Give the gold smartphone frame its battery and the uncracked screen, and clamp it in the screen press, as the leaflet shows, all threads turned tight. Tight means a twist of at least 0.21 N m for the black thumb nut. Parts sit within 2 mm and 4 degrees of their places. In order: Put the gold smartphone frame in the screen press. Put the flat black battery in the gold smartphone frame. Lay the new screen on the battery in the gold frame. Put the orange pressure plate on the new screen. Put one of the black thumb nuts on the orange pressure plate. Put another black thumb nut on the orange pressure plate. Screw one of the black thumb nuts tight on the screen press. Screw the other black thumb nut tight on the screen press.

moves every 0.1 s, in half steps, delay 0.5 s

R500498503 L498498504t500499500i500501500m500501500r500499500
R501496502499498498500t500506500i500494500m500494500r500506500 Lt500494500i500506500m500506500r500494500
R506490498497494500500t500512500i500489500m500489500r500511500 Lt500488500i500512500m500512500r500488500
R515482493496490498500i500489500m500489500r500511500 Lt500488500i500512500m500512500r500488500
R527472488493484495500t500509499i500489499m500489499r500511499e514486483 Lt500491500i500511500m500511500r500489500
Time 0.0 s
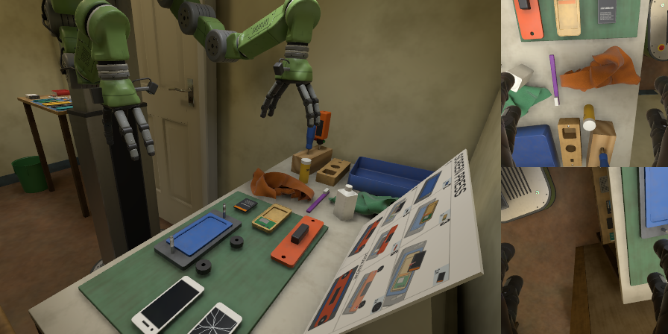C524 R431554399506600500570496429126t518426647i518574647m482574647r482426647e381519454 L529541430498600496423501564126t518574647i518426647m482426647r482574647e479498487

R536462484489476493500t500506500i500489500m500489500r500511500e514476483 Lt500494500i500511500m500511500r500489500e500496500
R540456480486470493500t500505500i500489500m500489500r500511500e518474480 Lt500495500i500511500m500511500r500489500e502500499
R542454478486468493500t500506500i500488500m500488500r500512500e522480477 Lt500495500i500510500m500510500r500490500
R541452477485468491500t500507500i500489500m500489500r500511500e524484475 Lt500494500i500504500m500504500r500496500
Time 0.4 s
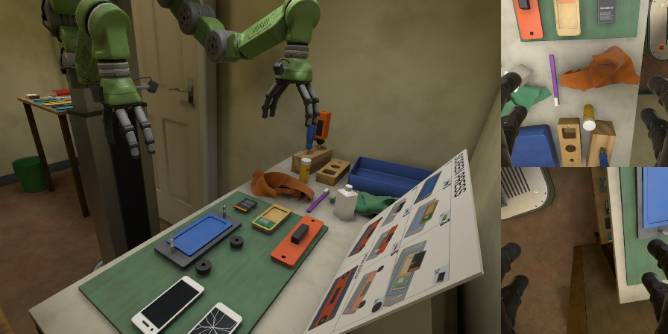C524 R433553398506600499573495432111t518437647i518564647m482564647r482436647e382518453 L529541430498600496423501563110t518563647i518437647m482437647r482563647e479498487

R538454477487468490500t500508500i500489500m500489500r500511500e521486478 Lt500493500i500503500m500503500r500497500e500496500
R536456475487468490500t500508500i500488500m500488500r500512500 Lt500498500i500508500m500508500r500492500
R534456475485468491500t500508500i500489500m500489500r500511500 Lt500487500i500526497m500526497r500474497
R531456475485468491500t500509500i500495500m500495500r500505500 Lt500499500i500499500m500499500r500501500
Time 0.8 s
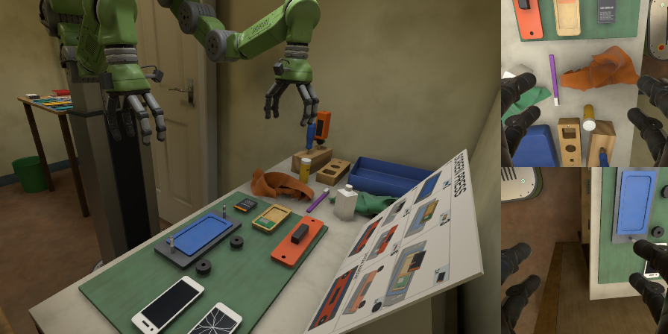C524 R440545394511599493583487446094t518443647i518553647m482553647r482447647e385515450 L529541430498600496423501563093t518556647i518448647m482448647r482552647e479498487

R531458475486468493500t500509500i500496500m500496500r500505500 Lt500499500i500493500m500493500r500507500
R531458475486466493500t500510500
R528458474485466491500t500504500i500491499m500491499r500509499
R526460476487468490500t500514497i500476494m500476494r500524494
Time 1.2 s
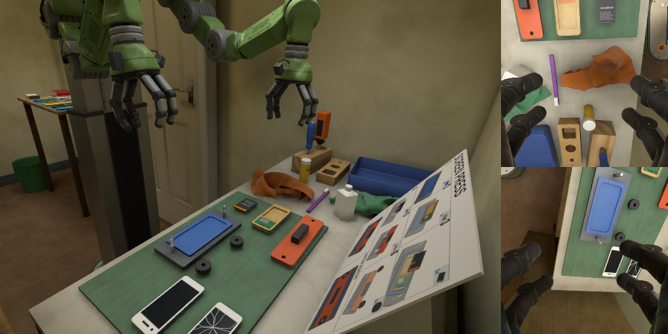C524 R449536388519597487592478469071t518452647i518539647m482539647r482461647e389511445 L529541430498600496423501563080t518551647i518455647m482455647r482545647e479498487

R525460474487468490500t500501500i500498500m500498500r500501500
R525460474485468491500t500501500i500506501m500506501r500493501
R524462475486470493500
R522466477486472493500
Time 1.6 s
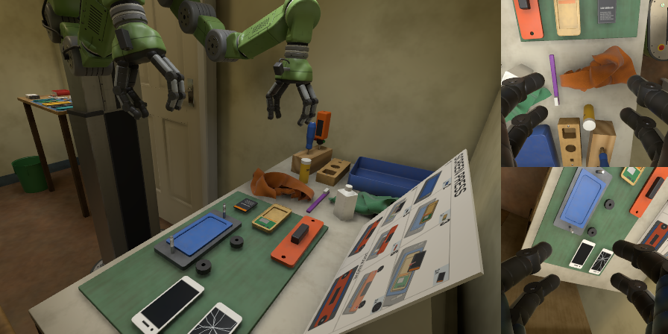C524 R456527381528595484596471495055t518464647i518534647m482534647r482467647e394509441 L529541430498600496423501563078t518548647i518453647m482453647r482547647e479498487

R517472483489478493500
R511482491493486495500
R505490496496492498500
R500494500499496498500
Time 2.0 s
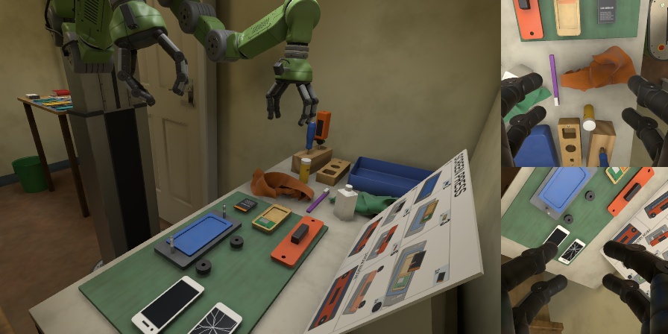C524 R462519375537591482592466521045t518467646i518529646m482529646r482471646e397506435 L529541430498600496423501563080t518548647i518452647m482452647r482548647e479498487

hold
hold
hold
hold
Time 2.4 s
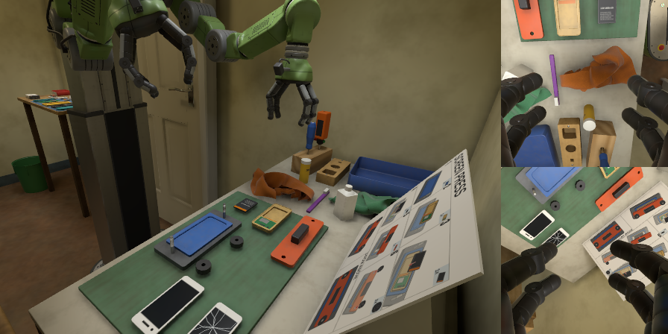C524 R466514371543589482586465536049t518467646i518532647m482532647r482467647e400504431 L529541430498600496423501563080t518548647i518452647m482452647r482548647e479498487

hold
R498498507 L497496505
hold
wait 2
R500498503
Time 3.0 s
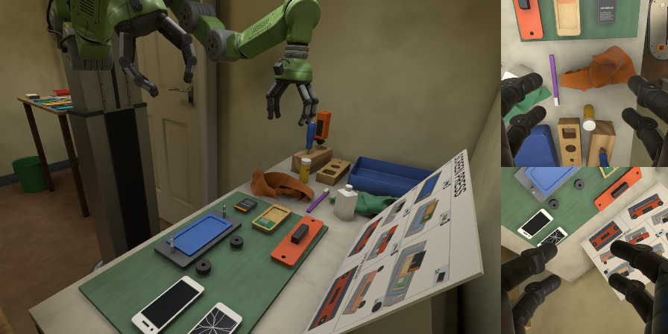C524 R466514371544588483586465537049t518467646i518532647m482532647r482467647e400504431 L529541430498600496423501563080t518548647i518452647m482452647r482548647e479498487

L499500506502502499500
L499502506502506496500
L502506506505514491500
L505510506509522485500
L506514508515530480500
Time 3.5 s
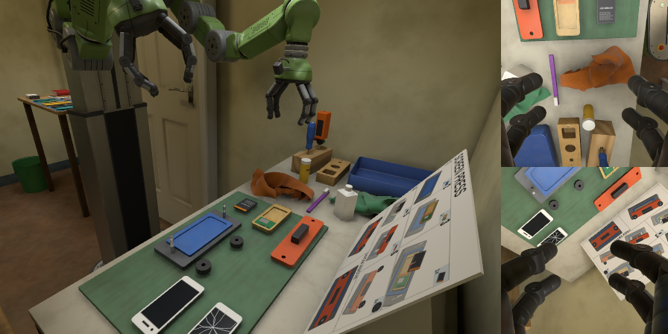C524 R466514372544588483586465537049t518467646i518532647m482532647r482467647e400504431 L529541430498600496423501563080t518548647i518452647m482452647r482548647e479498487

L508516509519536476500
L510514510524544472500
L512510505529552469500
L514504504536560465500
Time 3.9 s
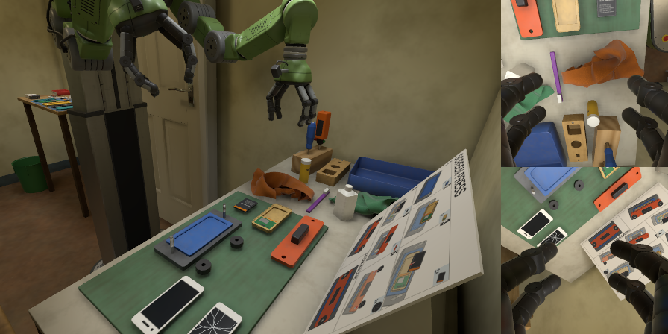C524 R466514372544588483586465537049t518467646i518532647m482532647r482467647e400504431 L530542431504600500429503571080t518548647i518452647m482452647r482548647e477499487

L515498503545566463500
L513486497552572462500
L510472490561578460500
L506460479569582458500
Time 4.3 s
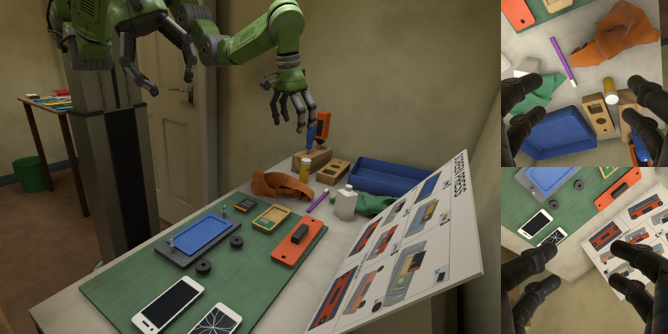C524 R466514372544588483586465537049t518467646i518532647m482532647r482467647e400504431 L533545432525596512456500590080t518548647i518452647m482452647r482548647e471502485

L501450473578582456500
L496444467585582456500
L494444464591580456500
L494448464595576458500
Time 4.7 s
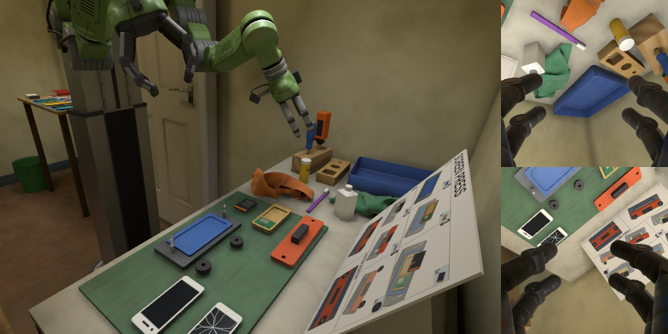C524 R466514371544588483586465537049t518467646i518532647m482532647r482467647e400504431 L537543431559578522503470595080t518548647i518452647m482452647r482548647e462508483

L493452467598572458500
L489456470602566457500
L480458470604562453500
L466460468605560445500
